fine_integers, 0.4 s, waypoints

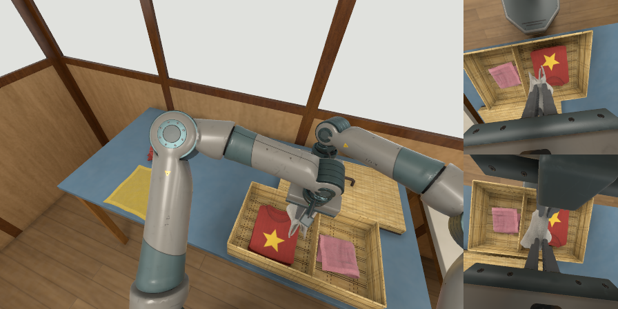R 576 4 1036, -17 0 -98, 0 100 0, 9. L 494 5 1036, 18 0 -98, 0 100 0, 10. Base. Camera 109 91 1658, 64 26 -72, 38 -92 1
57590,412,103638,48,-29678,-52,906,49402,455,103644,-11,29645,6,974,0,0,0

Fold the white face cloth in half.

57607,548,103654,51,-29694,-15,481,49370,595,103662,-12,29658,-53,508,-659,-5109,-6
